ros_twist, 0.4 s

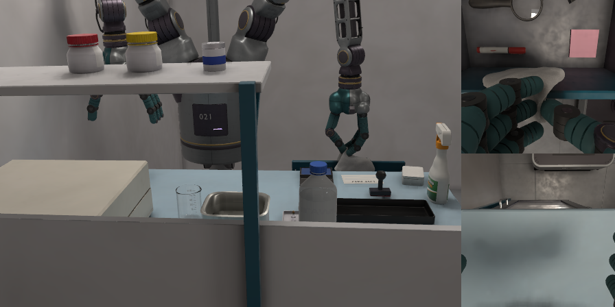R 554 -224 223, 0 0 -100, 0 100 0, 202, tips 0 -119 232, 37 116 235, 0 116 235, -37 116 235. L 312 564 24, 0 0 -100, 0 -100 0, 3, tips 0 18 231, 37 -5 233, 0 -13 235, -37 -4 233. Camera 2115 396 623, -93 -15 -33, -14 99 -4

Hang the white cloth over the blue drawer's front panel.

right_twist: {linear: {x: -0.001, y: -0.001, z: 0.000}, angular: {x: 0.00, y: 0.00, z: 0.00}}
right_gripper: {position: 0.202}
right_thumb: {thumb_x: 0.000, thumb_y: 0.000, thumb_z: 0.000}
right_index: {index_x: 0.000, index_y: 0.000, index_z: 0.000}
right_middle: {middle_x: 0.000, middle_y: 0.000, middle_z: 0.000}
right_ring: {ring_x: 0.000, ring_y: 0.000, ring_z: 0.000}
left_twist: {linear: {x: -0.003, y: -0.062, z: -0.037}, angular: {x: 0.00, y: 0.00, z: 0.00}}
left_gripper: {position: 0.000}
left_thumb: {thumb_x: 0.000, thumb_y: 0.000, thumb_z: 0.000}
left_index: {index_x: 0.000, index_y: 0.000, index_z: 0.000}
left_middle: {middle_x: 0.000, middle_y: 0.000, middle_z: 0.000}
left_ring: {ring_x: 0.000, ring_y: 0.000, ring_z: 0.000}
